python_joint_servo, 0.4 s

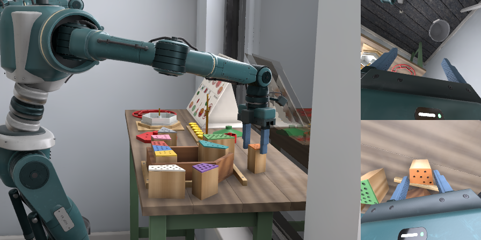R joints 81 62 -93 70 -90 78 2, 503 -474 912, 0 0 -100, 10 -99 0, 61. L joints 39 108 -31 112 107 -94 12, 305 484 1105, 0 0 -100, 0 100 0, 110. Torso joints 435. Base. Camera -463 -1706 1305, 49 85 -20, 87 -50 1
right.servo_j([1.407, 1.085, -1.622, 1.217, -1.573, 1.361, 0.029])
right.gripper.move(0.061)
left.servo_j([0.685, 1.886, -0.539, 1.953, 1.860, -1.635, 0.209])
left.gripper.move(0.110)
torso.move(0.435)
base.move(0.000, 0.000, 0.000)

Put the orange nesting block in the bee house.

right.servo_j([1.410, 1.087, -1.621, 1.220, -1.573, 1.365, 0.030])
right.gripper.move(0.037)
